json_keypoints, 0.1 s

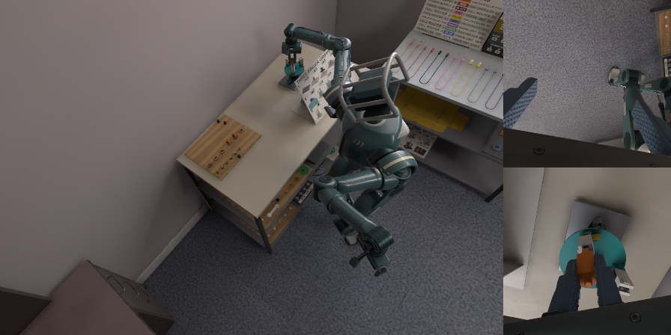R 67 -744 196, 0 0 -100, 86 -51 0, 18. L 314 475 379, 0 0 -100, 0 -100 0, 110. Base. Camera 632 667 1548, -5 -52 -85, -93 34 -15
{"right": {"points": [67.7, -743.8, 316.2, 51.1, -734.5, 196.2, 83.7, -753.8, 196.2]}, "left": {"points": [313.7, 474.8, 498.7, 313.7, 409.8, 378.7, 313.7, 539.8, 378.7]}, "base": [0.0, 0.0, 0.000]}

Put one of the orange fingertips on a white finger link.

{"right": {"points": [67.7, -743.7, 314.2, 54.2, -736.3, 194.2, 80.7, -751.9, 194.2]}, "left": {"points": [313.8, 474.6, 498.5, 313.8, 409.6, 378.5, 313.8, 539.6, 378.5]}, "base": [-0.2, -0.1, 0.000]}
